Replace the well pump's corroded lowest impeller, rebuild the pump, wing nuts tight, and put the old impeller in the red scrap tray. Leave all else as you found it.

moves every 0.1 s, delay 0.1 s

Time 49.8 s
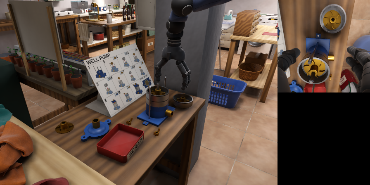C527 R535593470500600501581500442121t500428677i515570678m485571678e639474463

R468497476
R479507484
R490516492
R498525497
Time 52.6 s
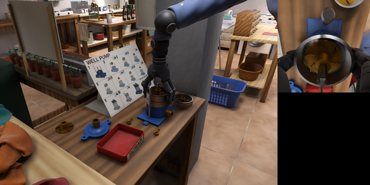C527 R523611461500600500581500442098t500437677i515558678m485557678e626485470

R501482500
R501474500
R501467499
R502459499
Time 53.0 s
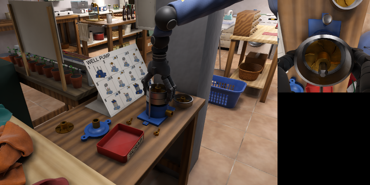C527 R522605461500600500581500442098t500437677i515558678m485557678e628481468

R501457500
R501459499
R501461499
R501462500
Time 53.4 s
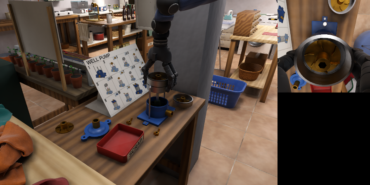C527 R523589461500600500581500442098t500437677i515558678m485557678e631474463

R501464502500498500500
R502468505500496500500
R505473514500490500500
R506478523500484500500
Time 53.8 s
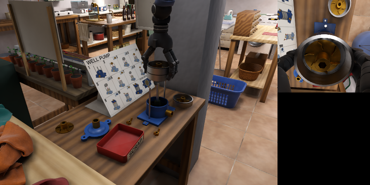C527 R523576463500600500584500446098t500437677i515558678m485557678e633467458

R507485528500482500500
R506491528500482500500
R506495528501481500500
R506497528501481500500
